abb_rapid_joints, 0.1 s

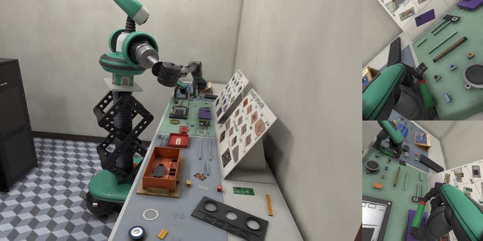R joints 20 76 -26 130 69 -54 7, 405 -209 929, 0 0 -100, 77 64 0, 40, tips 15 10 124, 15 84 125, 6 45 63, -10 43 56, -22 42 51. L joints 87 50 -114 117 32 -43 66, 439 88 819, 1 0 -100, -87 49 -1, 46, tips 15 -5 124, 15 -90 125, 6 -44 74, -10 -40 66, -21 -39 59. Torso joints 279. Base. Camera -354 -1534 1347, 41 83 -37, 90 -42 5
T_ROB_R: MoveAbsJ [20.3,75.9,-25.8,130.5,69.1,-54.5,7.0], vmax, fine, tool0;
T_ROB_R: g_MoveTo 40.2;
T_ROB_R: Set_thumb [15.0,9.5,124.2];
T_ROB_R: Set_index [14.8,84.5,125.1];
T_ROB_R: Set_middle [6.2,45.0,62.8];
T_ROB_R: Set_ring [-9.8,43.0,55.9];
T_ROB_R: Set_little [-21.7,41.8,50.6];
T_ROB_L: MoveAbsJ [86.6,50.0,-113.9,117.3,32.4,-43.4,65.8], vmax, fine, tool0;
T_ROB_L: g_MoveTo 46.4;
T_ROB_L: Set_thumb [15.0,-5.4,124.1];
T_ROB_L: Set_index [14.9,-89.9,125.5];
T_ROB_L: Set_middle [6.0,-43.6,74.0];
T_ROB_L: Set_ring [-9.6,-39.9,66.2];
T_ROB_L: Set_little [-21.4,-39.3,59.2];
Set_torso [278.6];
Set_base [0.0,0.0,0.0];

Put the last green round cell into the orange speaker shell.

T_ROB_R: g_MoveTo 25.2;
T_ROB_R: Set_thumb [14.7,17.6,123.6];
T_ROB_R: Set_index [15.0,76.1,125.6];
T_ROB_R: Set_middle [6.2,45.0,62.7];
T_ROB_R: Set_ring [-9.9,43.2,55.9];
T_ROB_R: Set_little [-21.3,41.8,50.5];
T_ROB_L: g_MoveTo 39.4;
T_ROB_L: Set_thumb [14.9,-11.0,124.1];
T_ROB_L: Set_index [14.9,-85.9,125.5];
T_ROB_L: Set_middle [5.7,-43.7,73.5];
T_ROB_L: Set_ring [-9.7,-40.0,65.8];
T_ROB_L: Set_little [-21.2,-39.3,58.6];
